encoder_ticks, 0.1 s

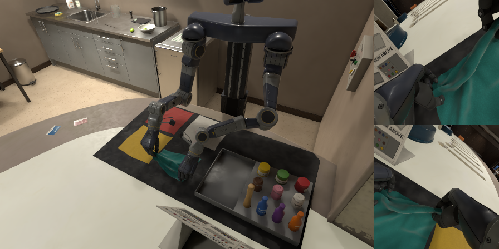R joints 30 20 -25 91 12 -71 7, 549 -248 84, 3 12 -99, 99 -13 2, 0, tips 14 40 123, 17 53 123, 7 45 63, -10 43 56, -22 42 51. L joints 1 55 -84 57 26 -50 66, 569 -84 15, -3 -12 -99, -99 16 1, 23, tips 15 -20 124, 15 -72 125, 6 -43 75, -10 -40 66, -21 -39 59. Torso joints 790. Base. Camera 1194 233 989, -67 -31 -67, -38 92 -4
2385,2276,1765,3088,2181,1239,2125,0,14,40,123,17,53,123,7,45,63,-10,43,56,-22,42,51,2056,2669,1098,2698,2345,1475,2799,23,15,-20,124,15,-72,125,6,-43,75,-10,-40,66,-21,-39,59,790,0,0,2048

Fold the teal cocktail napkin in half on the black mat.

2385,2277,1765,3086,2181,1239,2125,0,18,60,114,21,34,114,7,44,64,-10,43,56,-21,41,52,2052,2669,1099,2690,2350,1478,2795,18,15,-24,124,15,-68,125,6,-44,75,-10,-41,66,-21,-39,59,790,0,0,2048
